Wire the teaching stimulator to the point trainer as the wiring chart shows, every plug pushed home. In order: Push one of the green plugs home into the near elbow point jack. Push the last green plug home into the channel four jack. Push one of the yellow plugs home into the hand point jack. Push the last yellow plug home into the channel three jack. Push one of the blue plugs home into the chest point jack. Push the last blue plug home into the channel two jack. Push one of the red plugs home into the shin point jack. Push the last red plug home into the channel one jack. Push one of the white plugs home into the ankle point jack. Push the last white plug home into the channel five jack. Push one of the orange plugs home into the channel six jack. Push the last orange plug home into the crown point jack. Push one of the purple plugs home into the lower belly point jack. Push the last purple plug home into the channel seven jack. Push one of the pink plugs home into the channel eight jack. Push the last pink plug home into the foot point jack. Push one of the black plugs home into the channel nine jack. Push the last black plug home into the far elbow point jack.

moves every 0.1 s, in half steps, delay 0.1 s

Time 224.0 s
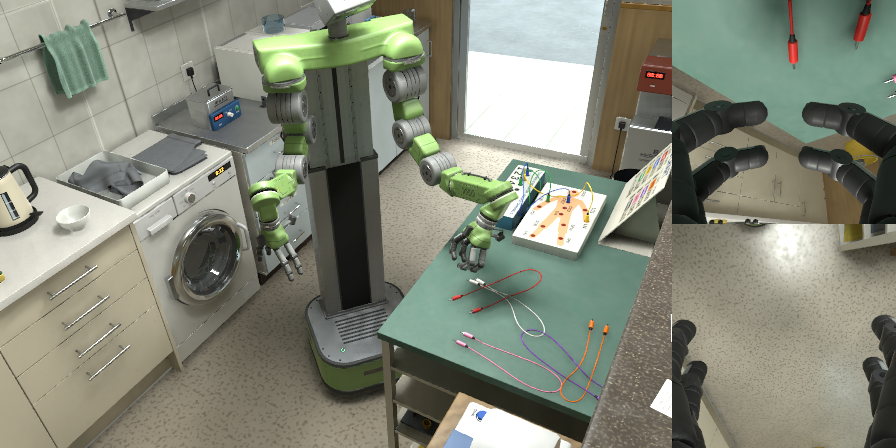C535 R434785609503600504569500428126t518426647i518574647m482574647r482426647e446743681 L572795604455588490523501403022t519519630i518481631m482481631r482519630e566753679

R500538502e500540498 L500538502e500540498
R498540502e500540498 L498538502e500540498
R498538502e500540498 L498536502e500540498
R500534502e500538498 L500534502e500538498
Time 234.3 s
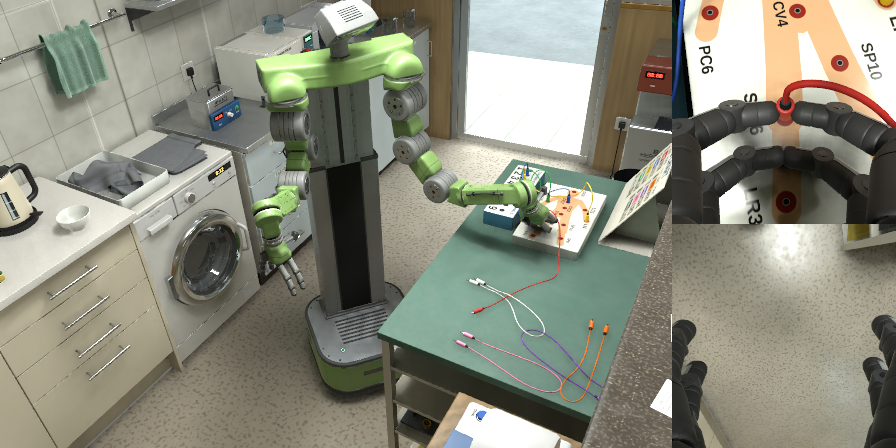C535 R434798609503600504569500428126t518426647i518574647m482574647r482426647e446756680 L654811671540584537568500427006t519512631i518489631m482494631r482506631e572778696

hold
L500500502
hold
hold
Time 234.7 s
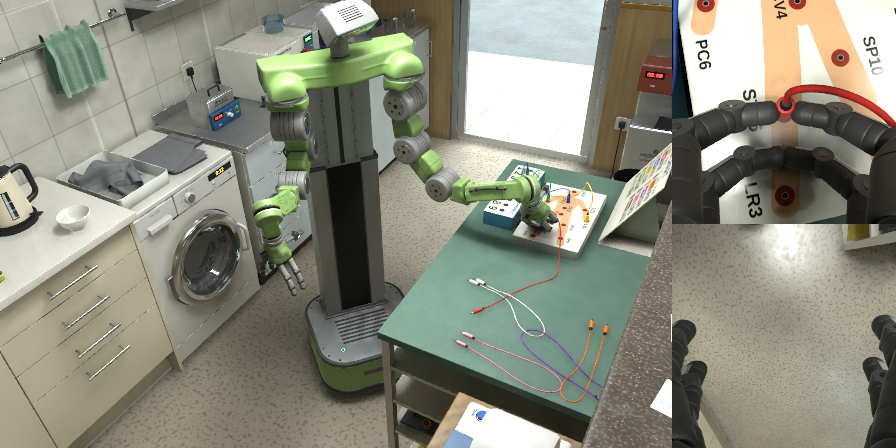C535 R434798609503600504569500428126t518426647i518574647m482574647r482426647e446756680 L654811671539585536568500427006t519512631i518489631m482494631r482506631e573778697

L498496502
L498490502
L500486500
L500486502
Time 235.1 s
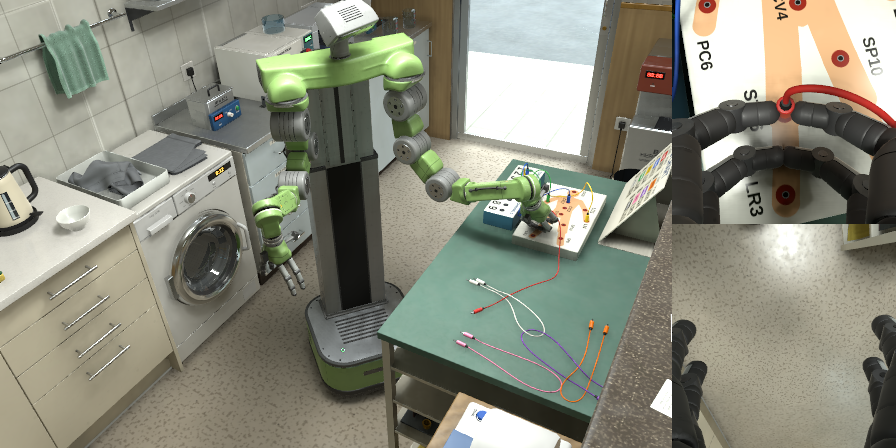C535 R435798609503600504569500428126t518426647i518574647m482574647r482426647e446756680 L654810671539585536568500427006t519512631i518489631m482494631r482506631e573778696

L500490502
hold
hold
hold
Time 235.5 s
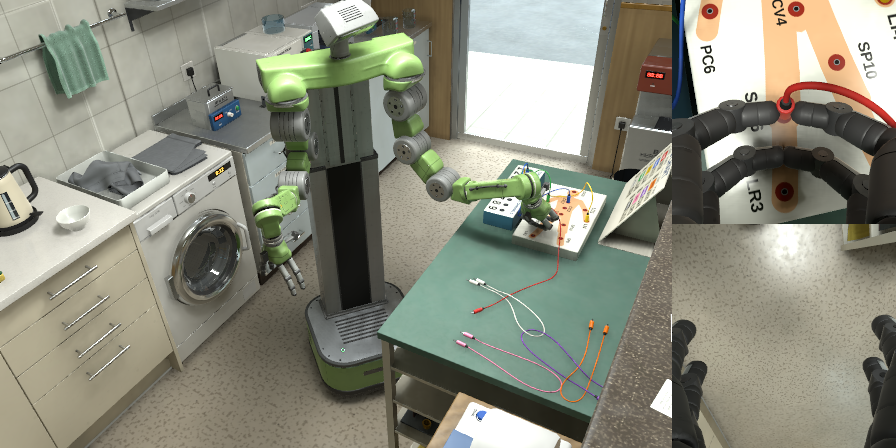C535 R435798609503600504569500428126t518426647i518574647m482574647r482426647e446756680 L654809671539585536568500427006t519512631i518489631m482494631r482506631e573777696

L504502504
L508506508
hold
L500500504
hold
